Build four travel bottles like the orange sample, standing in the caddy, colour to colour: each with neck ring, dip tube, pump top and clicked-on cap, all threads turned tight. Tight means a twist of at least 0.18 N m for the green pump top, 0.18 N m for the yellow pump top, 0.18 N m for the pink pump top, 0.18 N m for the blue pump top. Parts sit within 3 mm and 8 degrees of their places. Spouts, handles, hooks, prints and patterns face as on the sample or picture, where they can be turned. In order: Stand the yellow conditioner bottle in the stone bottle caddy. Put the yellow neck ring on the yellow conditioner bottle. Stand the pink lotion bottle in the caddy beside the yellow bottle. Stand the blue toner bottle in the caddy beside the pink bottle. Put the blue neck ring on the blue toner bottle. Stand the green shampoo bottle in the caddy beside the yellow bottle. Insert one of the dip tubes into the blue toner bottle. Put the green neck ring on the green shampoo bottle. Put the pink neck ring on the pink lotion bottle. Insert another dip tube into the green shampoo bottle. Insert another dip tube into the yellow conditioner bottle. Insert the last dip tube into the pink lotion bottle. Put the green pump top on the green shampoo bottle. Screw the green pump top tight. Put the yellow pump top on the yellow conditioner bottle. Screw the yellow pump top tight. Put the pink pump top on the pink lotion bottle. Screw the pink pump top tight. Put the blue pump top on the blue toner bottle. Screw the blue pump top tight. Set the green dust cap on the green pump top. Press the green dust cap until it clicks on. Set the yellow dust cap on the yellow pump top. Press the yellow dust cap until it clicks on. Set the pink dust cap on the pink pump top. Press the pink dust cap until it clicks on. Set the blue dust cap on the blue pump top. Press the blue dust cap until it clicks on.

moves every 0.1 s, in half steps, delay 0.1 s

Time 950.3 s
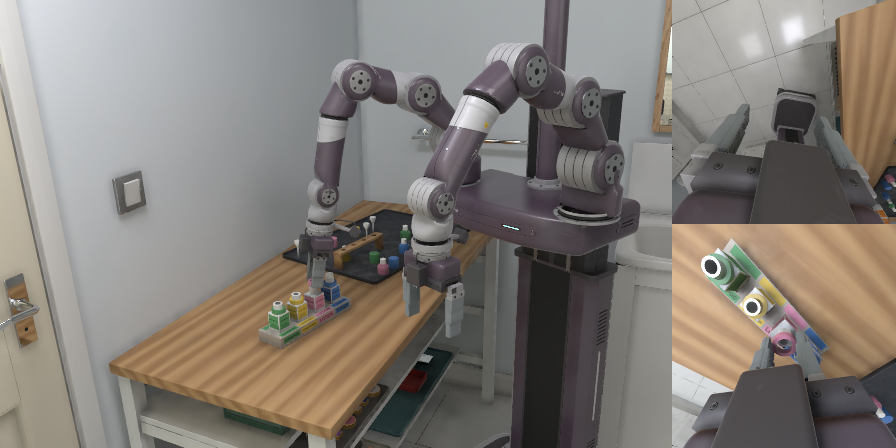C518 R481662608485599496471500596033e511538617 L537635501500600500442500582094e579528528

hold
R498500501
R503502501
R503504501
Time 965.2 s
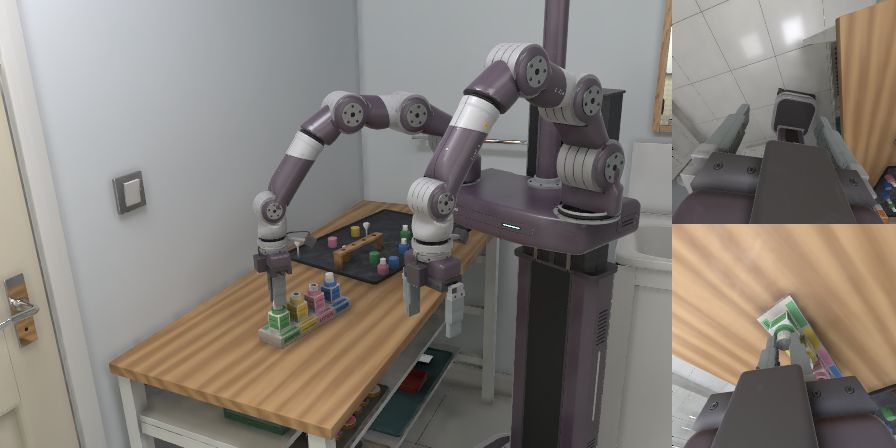C518 R460662584501600499458501591029e504555605 L537635501500600500442500582094e579528528

hold
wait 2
R503484501
R504470505
R511462528501508502500
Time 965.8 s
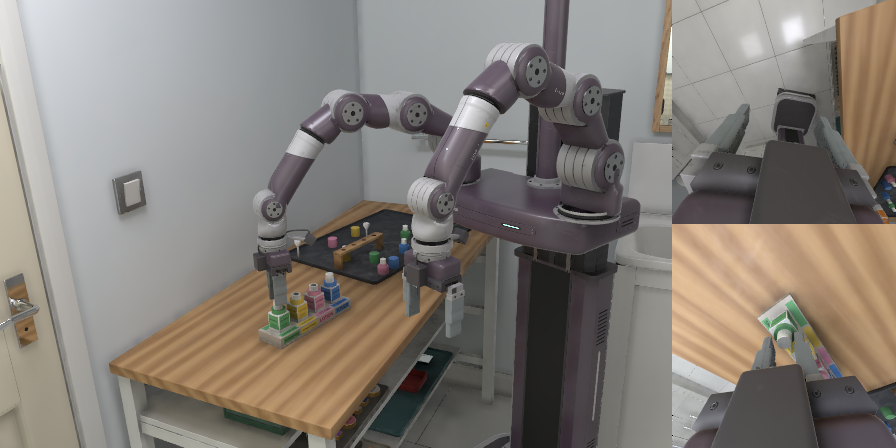C518 R460661585501600499458501591029e504554605 L537635501500600500442500582094e579528528

R521466556500516500500
R533472588502524499500
R540480609502530499510
R543486618502532499500
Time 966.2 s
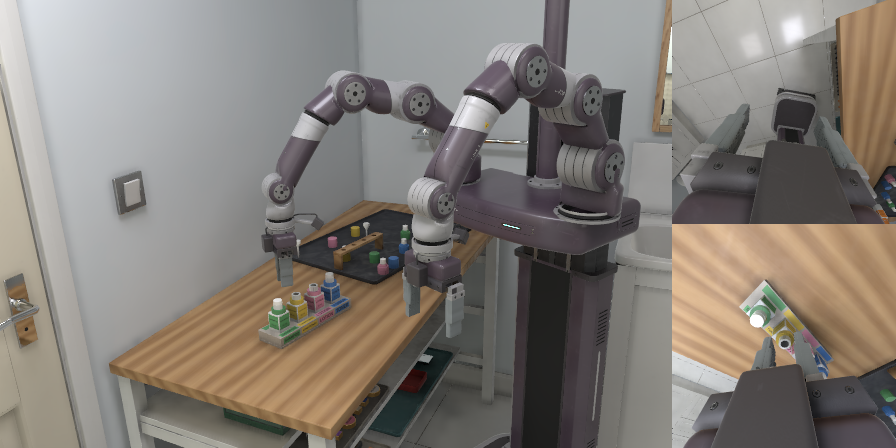C518 R465654598500600500470500595032e507544612 L537635501500600500442500582094e579528528

R544492620502532499500
R543494618502534499500
R545496618502534499500
R546498620502534499500
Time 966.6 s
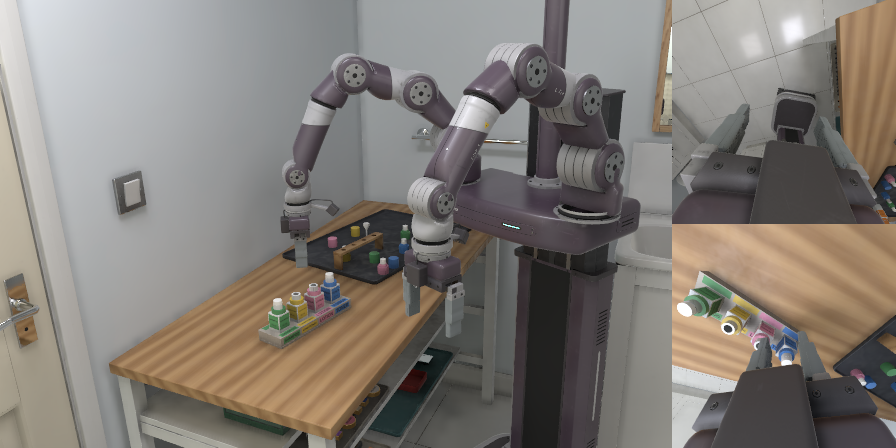C518 R474653623500600500494500600039e509536626 L537635501500600500442500582094e579528528

R546498620502532499500
R546498620502532499500
R546500620502534499500
R546502622502534499500
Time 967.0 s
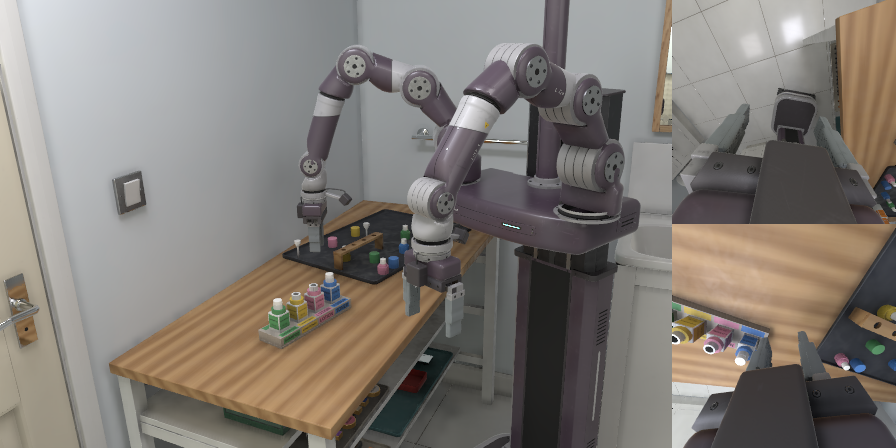C518 R484653651500600499521501598039e514532646 L537635501500600500442500582094e579528527

R544502620502534499500
R546504620502532499500
R546504620502532499500
R546504620502534499500
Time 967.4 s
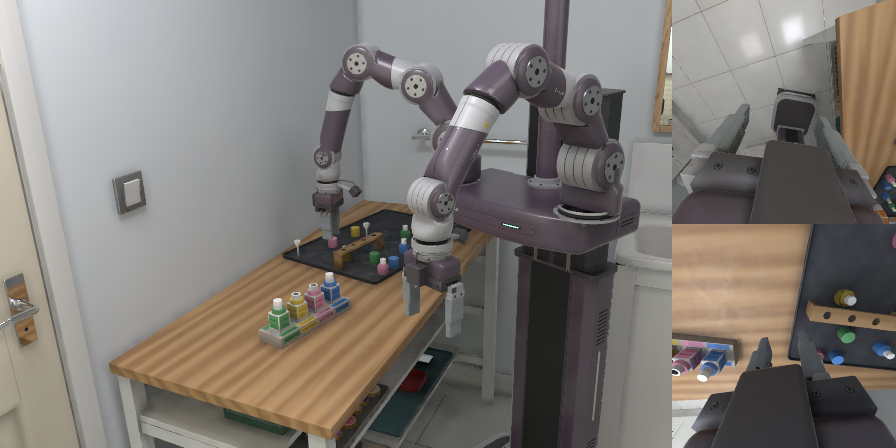C518 R493654676500600499543501590039e519532663 L537635501500600500442500582094e579529527

R546504620502534499500
R546506620502534499500
R546508620502534499500
R546510620502534499500
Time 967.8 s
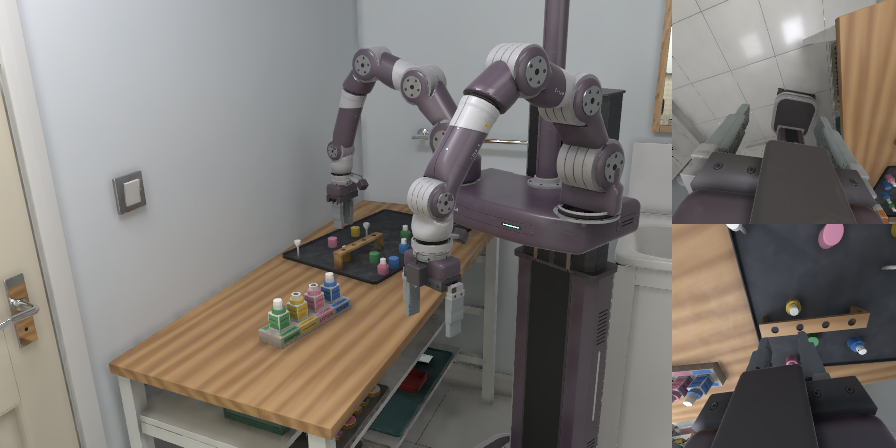C518 R501655698500600499562501579039e525534675 L537635501500600500442500582094e579529527

R546510620502532499500
R546512620504532499500
R547514617504532499500
R541516606502530499500
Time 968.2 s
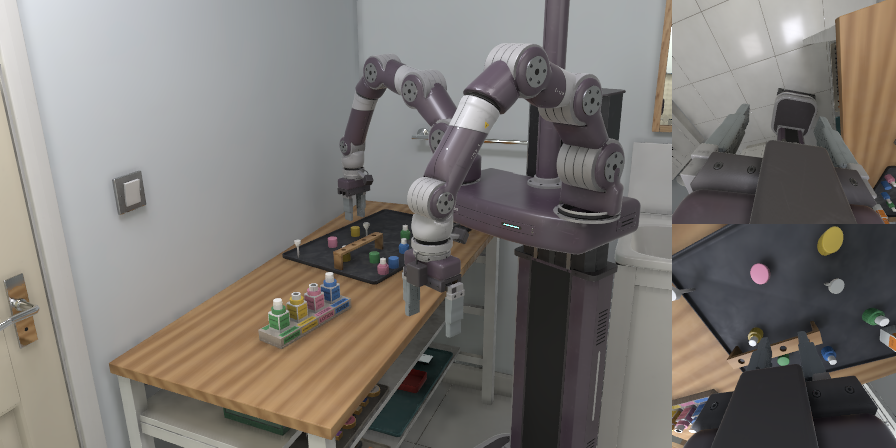C518 R510658723500600499579500562039e532541689 L537635501500600500442500582094e579529527

R537516593503526501500
R530518572503520501500
R522518554502516499500
R514516535502510499500
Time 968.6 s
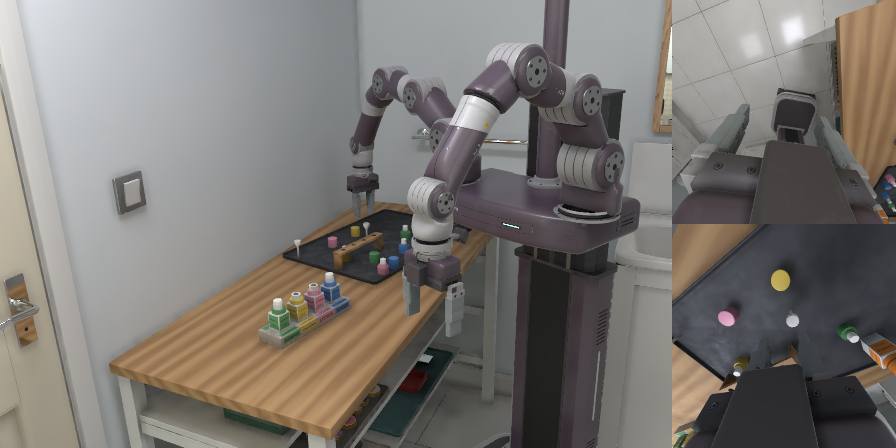C518 R517662740500600499588501547039e538550699 L537635501500600500442500582094e579529527

R508514518
R504508505502502499500
hold
hold
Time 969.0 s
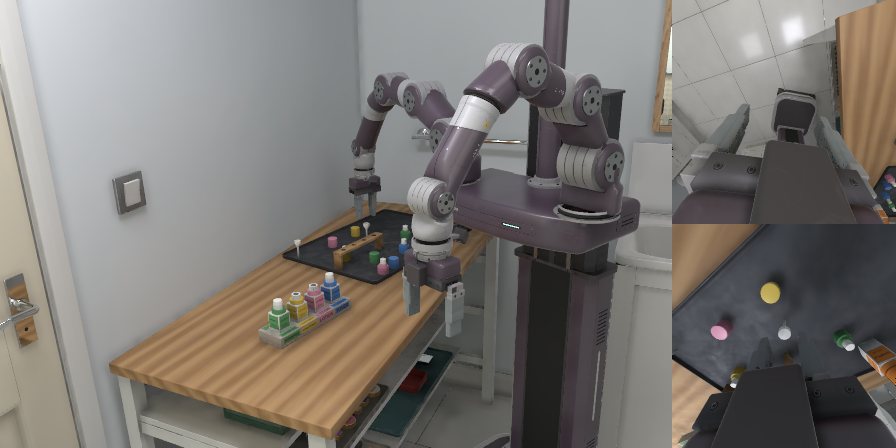C518 R518665744500600500590500544039e539555702 L537635501500600500442500582094e579529527

hold
hold
R503512501
R503524501
R502532499
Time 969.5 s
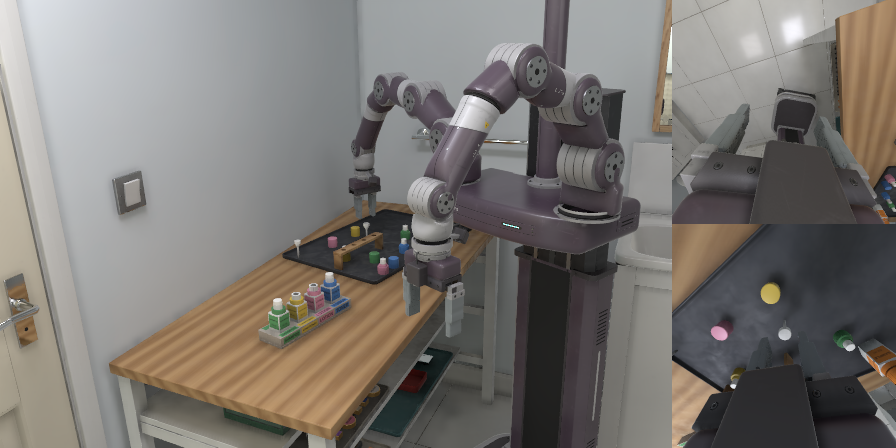C518 R519666744500600500590500544039e539557703 L537635501500600500442500582094e579529527

R502530499
R502522499
R502510499
hold
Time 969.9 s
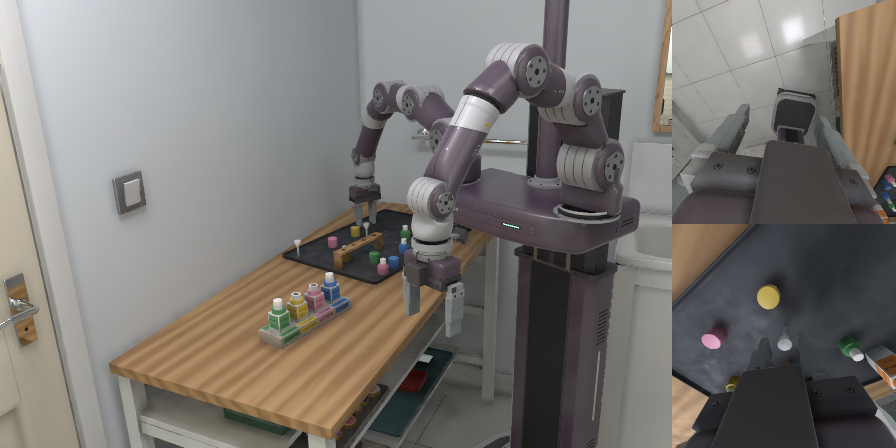C518 R519672744500600500590500544039e539561704 L537635501500600500442500582094e579529527

hold
R502498499501500502477
hold
R502498499500500500500
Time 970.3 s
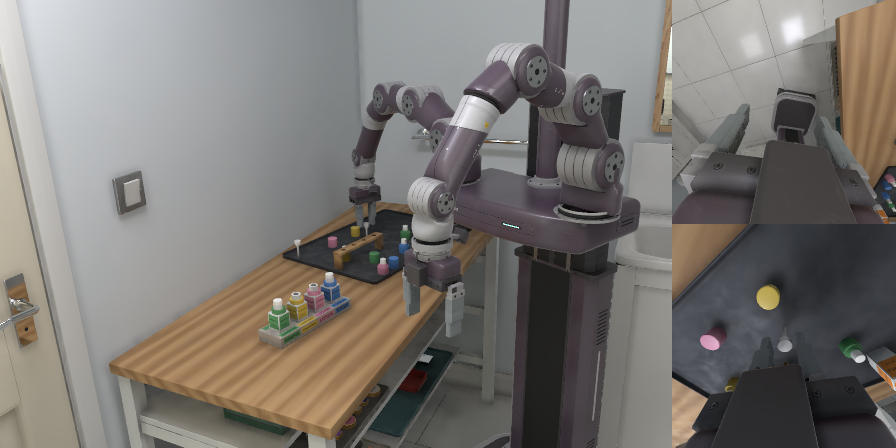C518 R519672744500600500590500544020e539561704 L537635501500600500442500582094e579529527

hold
R502498499500500500495
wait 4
R501498497
hold
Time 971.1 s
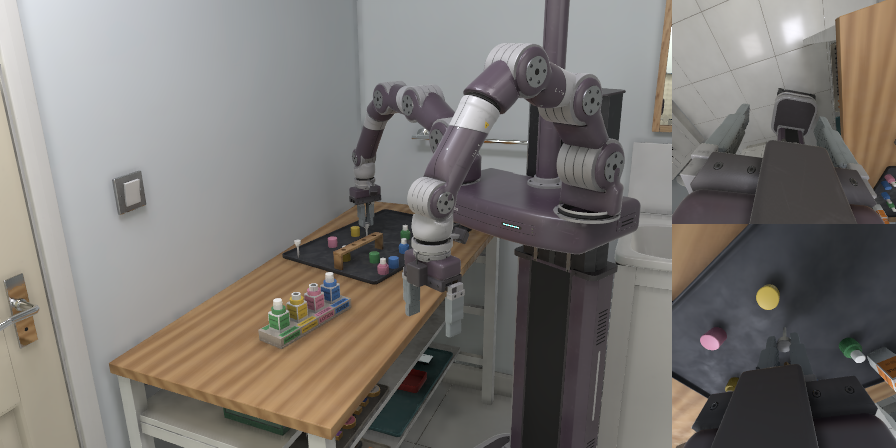C518 R519673744500600500590500544019e539561704 L537635501500600500442500582094e579529527

hold
hold
R503484497
R502468493
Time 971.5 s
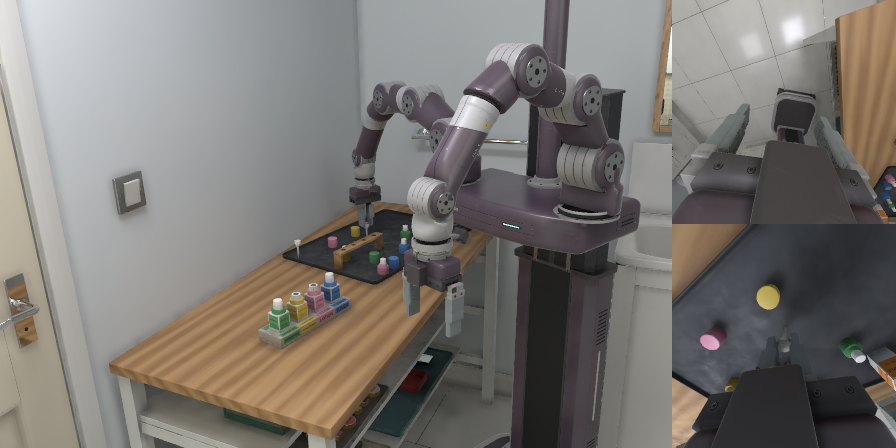C518 R519672744500600500590500544019e539561704 L537635501500600500442500582094e579529527

R494454477500494500500
R487446454500486500500
R477446423500478500500
R468450397497472499500
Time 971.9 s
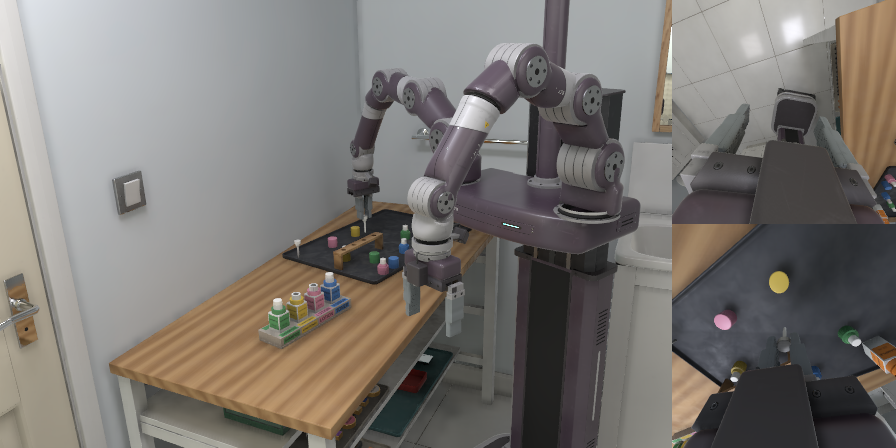C518 R516661735500600501585500552019e537548697 L537635501500600500442500582094e579529527

R465456385497468499500
R463464382497466499500
R463470380498466501500
R463472380498464501500
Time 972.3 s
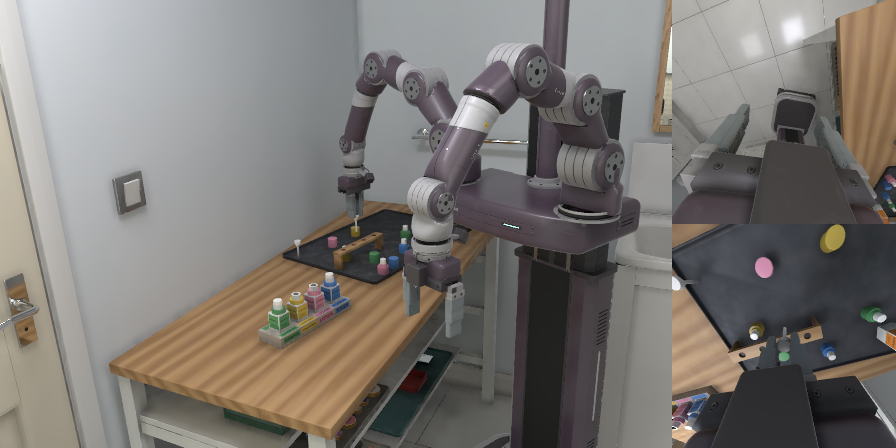C518 R508654714500600501573499569019e533538687 L537635501500600500442500582094e579529527

R463474380498464501500
R465478379498466501500
R464480377496466499500
R462480378496466499500
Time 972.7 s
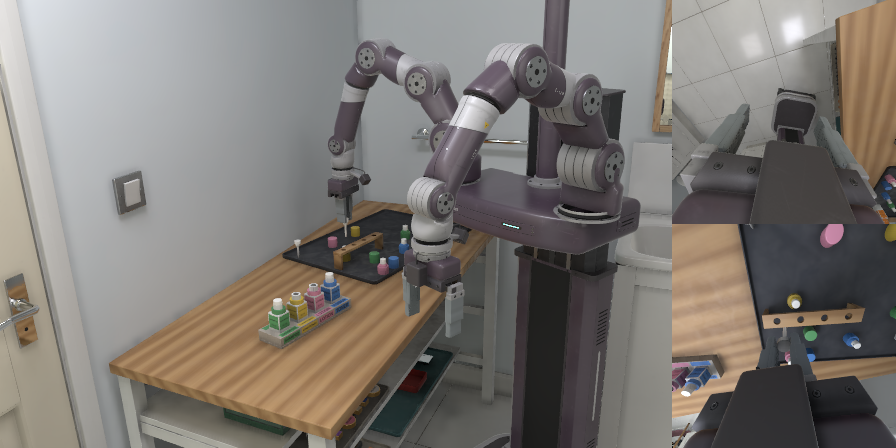C518 R500649688500600501553499585019e527530671 L537635501500600500442500582094e579529527

R462482378498464501500
R462484378498464501500
R463484375498466501500
R464484377498466501500
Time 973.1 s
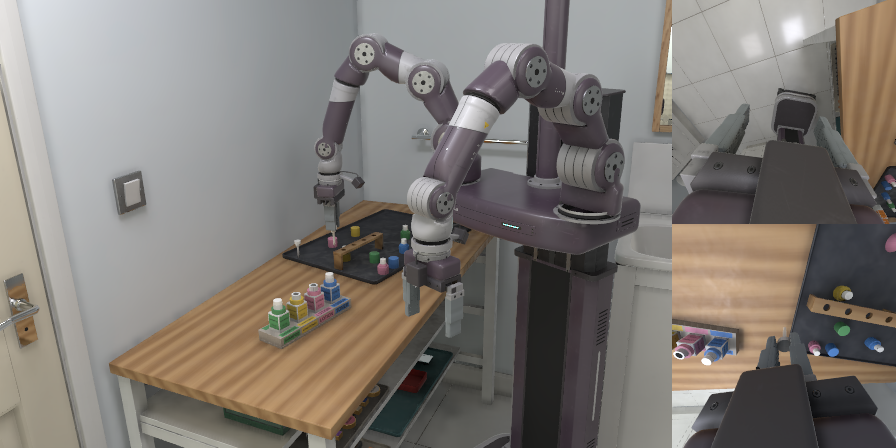C518 R492646663500600501530499596019e522526655 L537635501500600500442500582094e579529528

R464488377496464501500
R462490378496464501500
R461490376497466499500
R461492376497466499500
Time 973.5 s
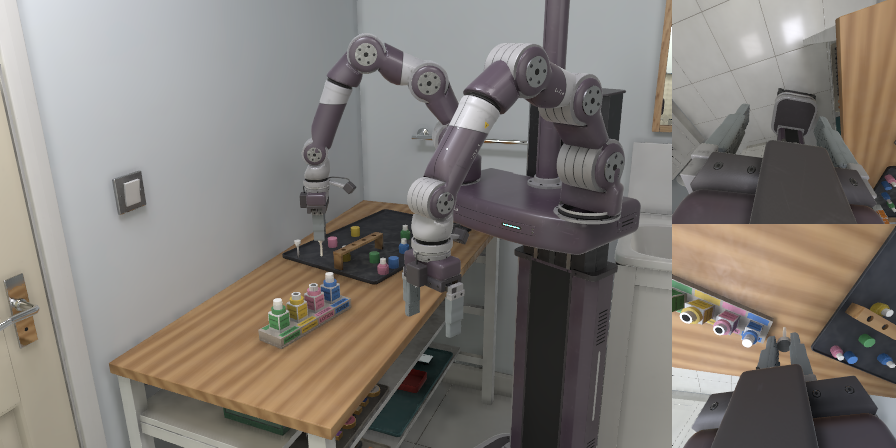C518 R483644638500600501504499600019e519525639 L537635501500600500442500582094e579529528

R461496376498464501500
R462498378498464501500
R468500389498468501500
R471504404496472501500
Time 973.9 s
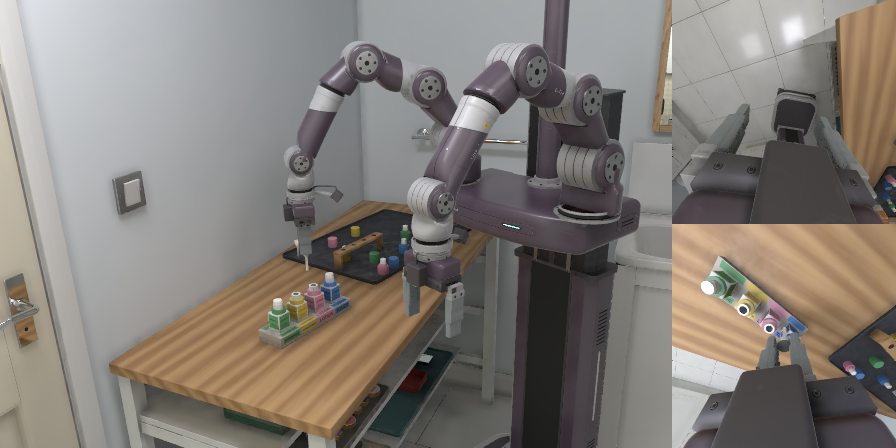C518 R475643612501600501479499598019e516529623 L537635501500600500442500582094e579528528

R477508423496478501500
R483512442498484501500
R490514463498490501500
R494512481
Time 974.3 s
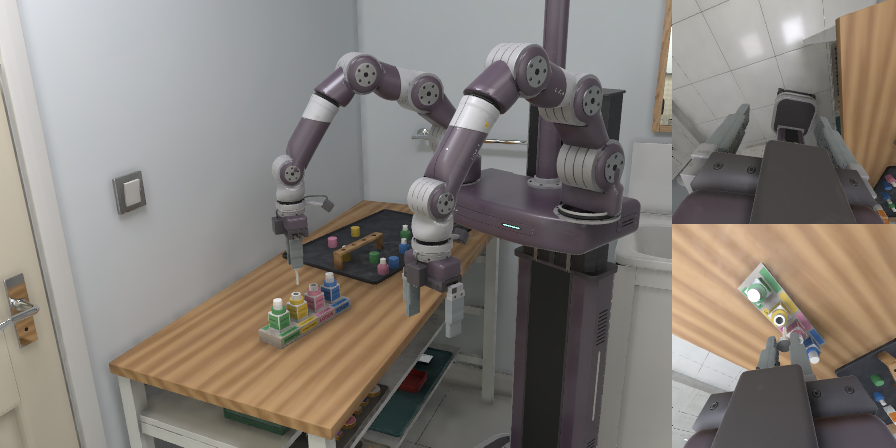C518 R470646598501600501465500594019e513534614 L537635501500600500442500582094e579528528

hold
R500500500501498502500
hold
R502498499500500500500
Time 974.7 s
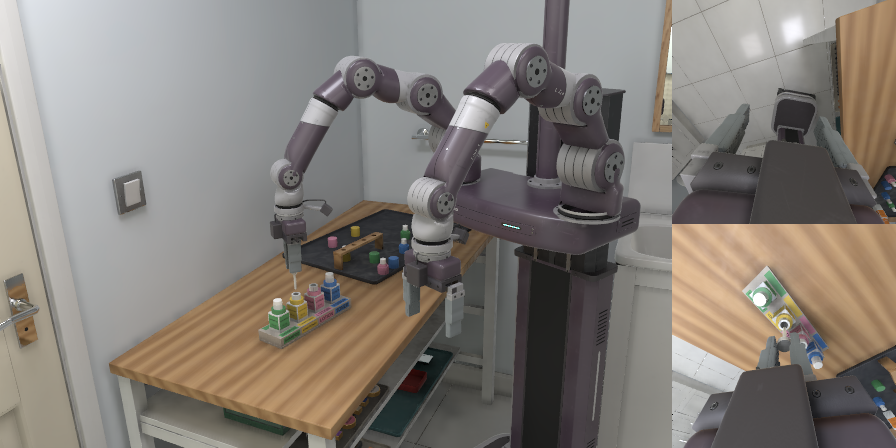C518 R469647596500600500464500593019e512536613 L537635501500600500442500582094e579528528

hold
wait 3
R503498501
R503498503
hold
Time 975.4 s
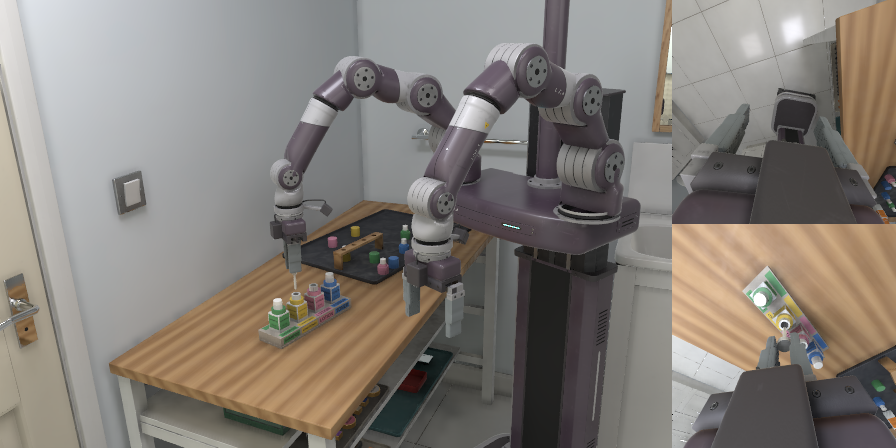C518 R469647596500600500464500593019e512536613 L537635501500600500442500582094e579528528

hold
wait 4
R502508499
R502518499498500501500
R502528499
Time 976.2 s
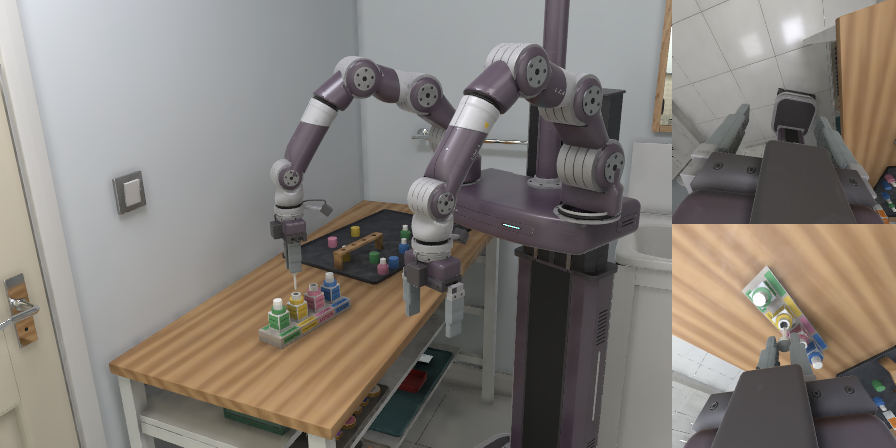C518 R469648596500600500464500593019e512537613 L537635501500600500442500582094e579528528

R501534502
R503538501
R503536501
R502528499
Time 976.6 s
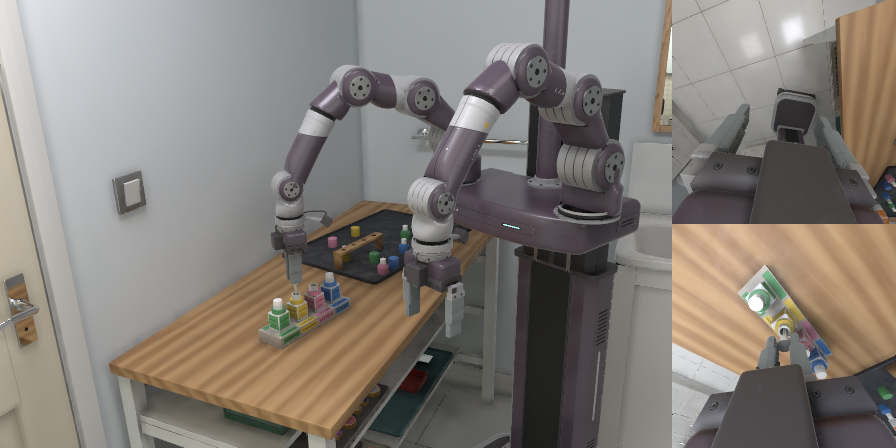C518 R469655596500600499464501593019e509542612 L537635501500600500442500582094e579528528

R502518499
R503514501
R503514501
R502512499
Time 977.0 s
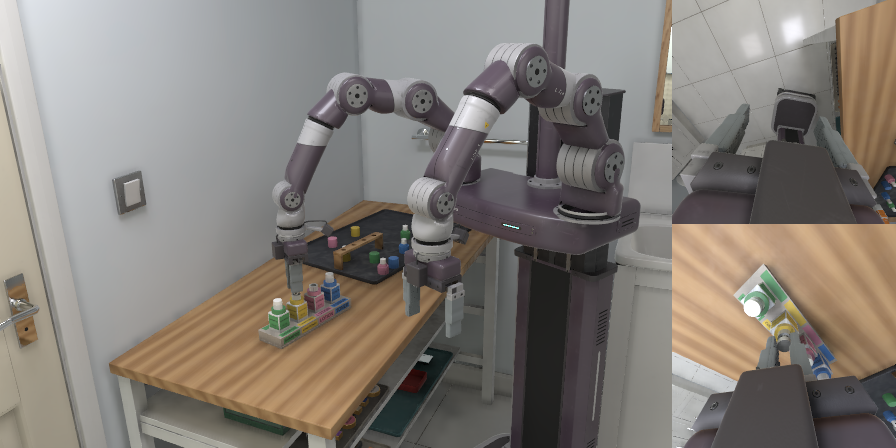C518 R469660596500600499464501593019e508545611 L537635501500600500442500582094e579528528

R502508499
hold
hold
R503498501500500500510
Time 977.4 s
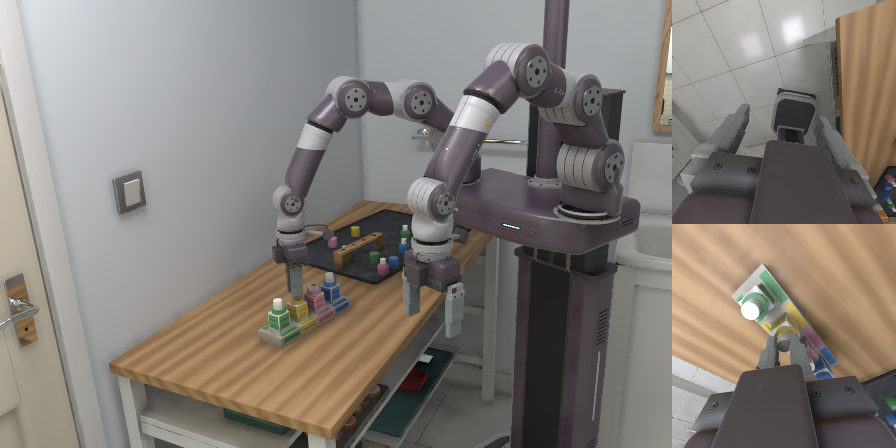C518 R469662596500600499464501593019e507547611 L537635501500600500442500582094e579528528

hold
hold
hold
R502484499
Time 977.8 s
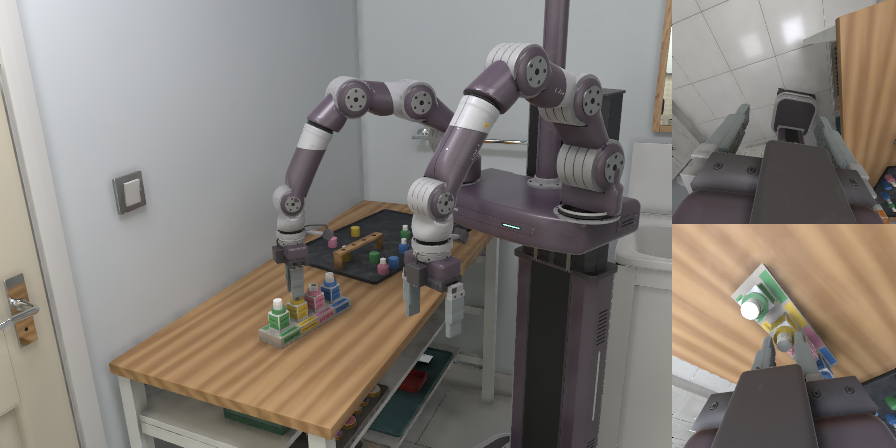C518 R469662596500600499464501593029e507547611 L537635501500600500442500582094e579528528

R502470506
R500462527500506500500
R499462555500514500500
R496470590502522499500
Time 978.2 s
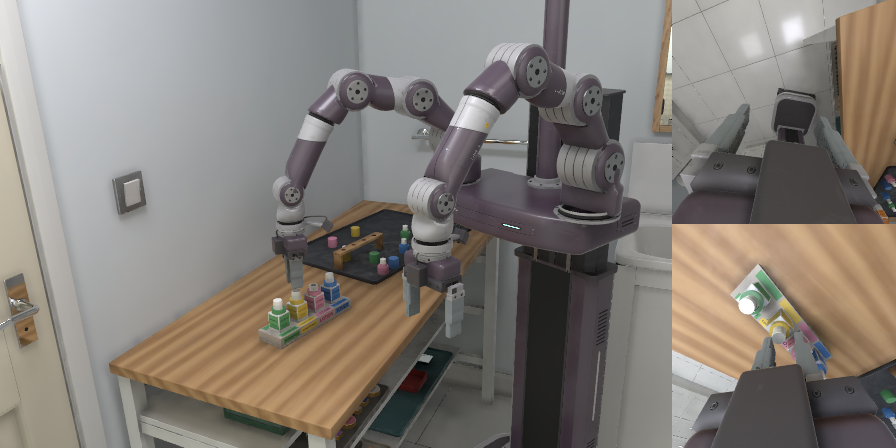C518 R469657600500600499467501594029e508543613 L537635501500600500442500582094e579528528

R495480613502526499510
R494488622502530499500
R494492624502530499500
R497496625502530499500
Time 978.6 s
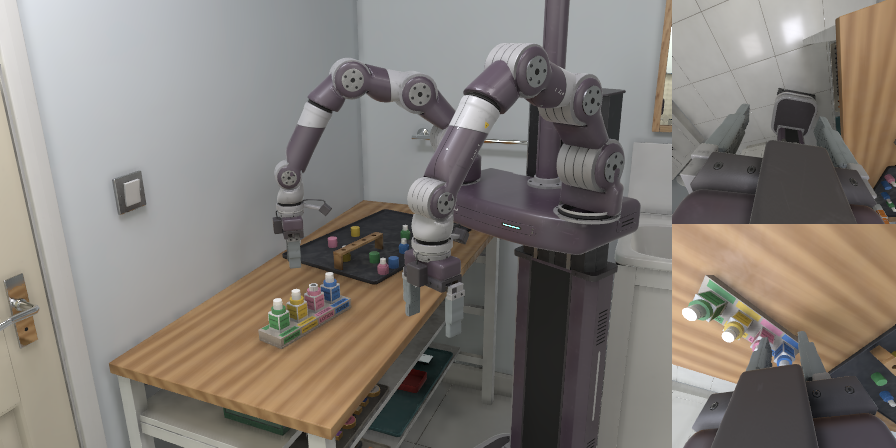C518 R468653623500600499486501599039e508538626 L537635501500600500442500582094e579528528

R497498625503530501500
R494500624503532501500
R494502624502532499500
R495506626502530499500
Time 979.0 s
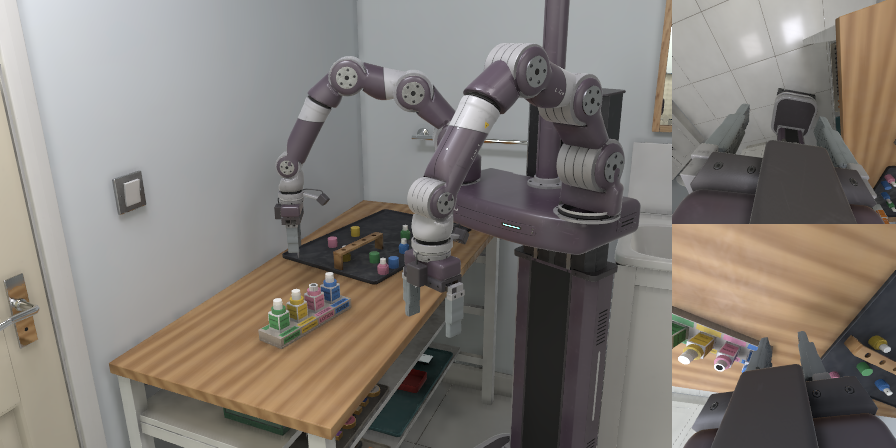C518 R466653649500600500508500600039e508538642 L537635501500600500442500582094e579528528

R494508624502530499500
R494508624501530502500
R494510624503530501500
R496514623503530501500
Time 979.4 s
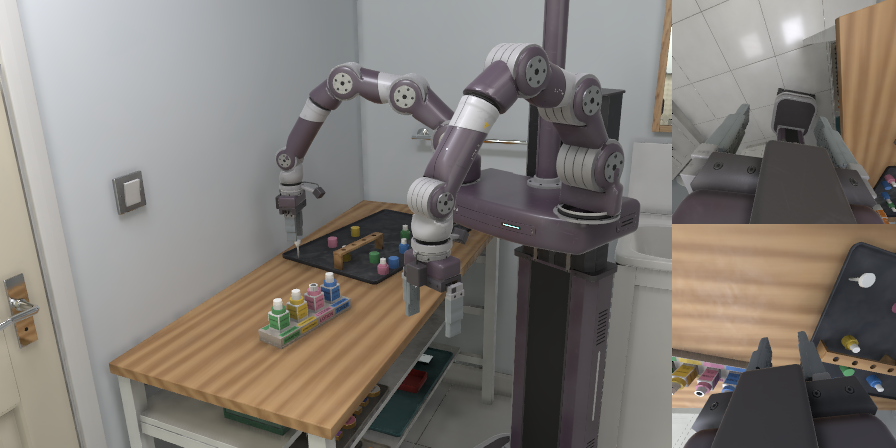C518 R465655675500600499530501595039e508543658 L537635501500600500442500582094e579528528

R495516620503530501500
R496520609502526499500
R498522595502524499500
R497522575503518501500
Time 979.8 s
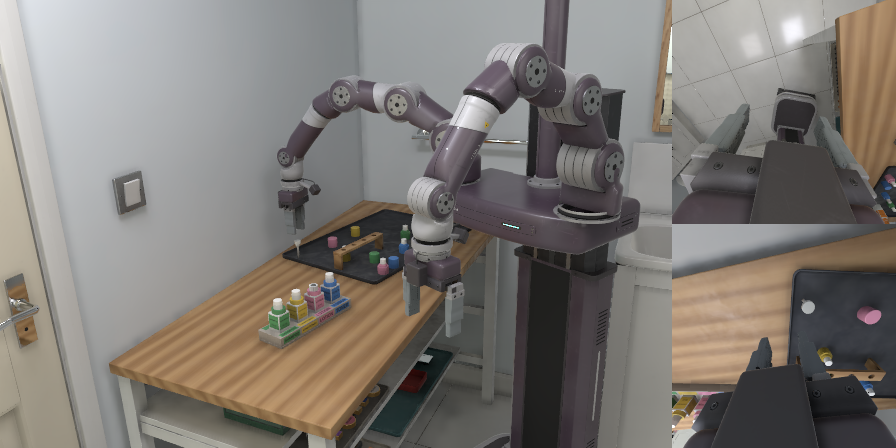C518 R464660702501600499550500586039e508556675 L537635501500600500442500582094e579529527

R499522555503514501500
R500520532
R501514515501504502500
R502506506
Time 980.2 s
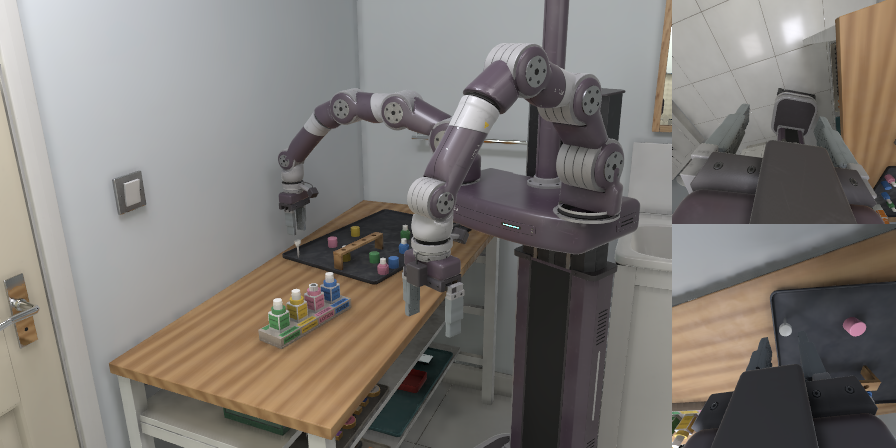C518 R463664710500600500556500583039e509563679 L537635501500600500442500582094e579529527

hold
R502498499
hold
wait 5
R504510499
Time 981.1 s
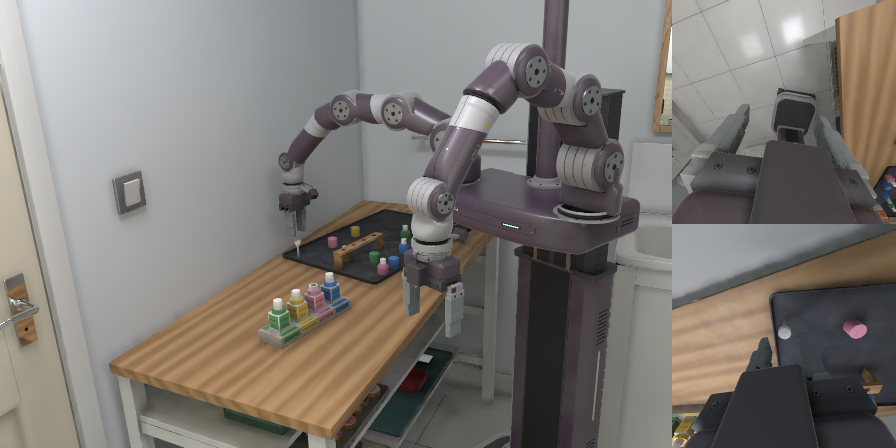C518 R463664710500600500556500583039e509563679 L537635501500600500442500582094e579529527

R502524499
R502534499
R503532501
R503520501
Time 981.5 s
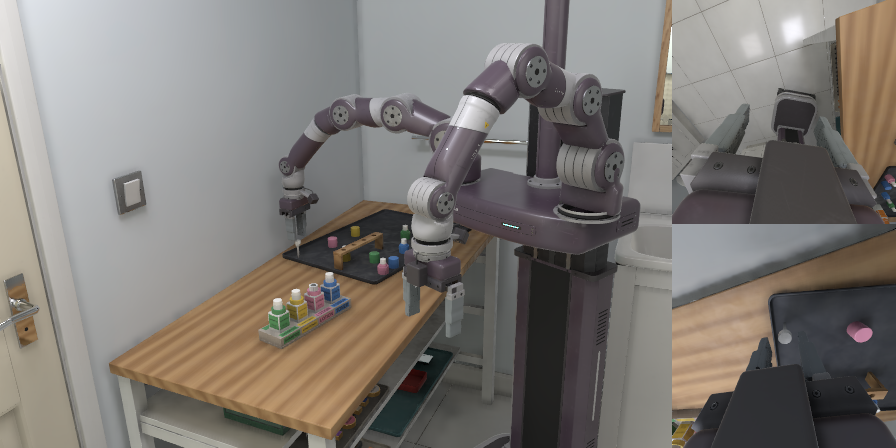C518 R463669710500600500556500583039e508567680 L537635501500600500442500582094e579529527

R502508499
hold
hold
R503498501500500500477
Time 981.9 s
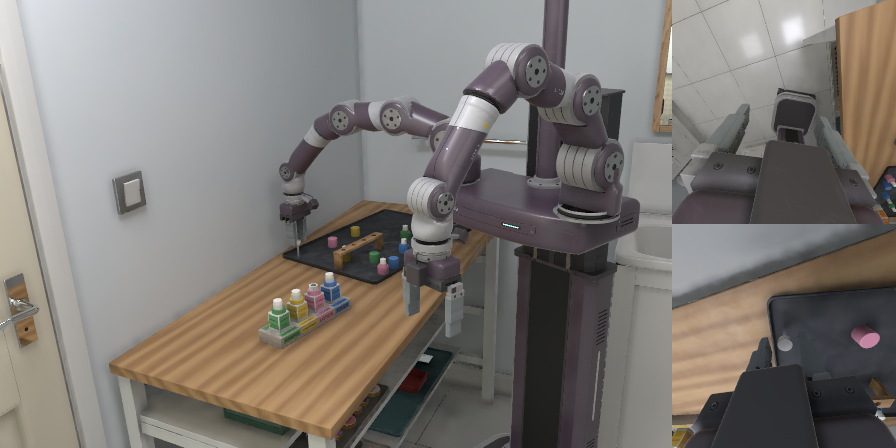C518 R463672710500600500556500583039e508570680 L537635501500600500442500582094e579529527

hold
hold
R504498499
hold
R504498499500500500495
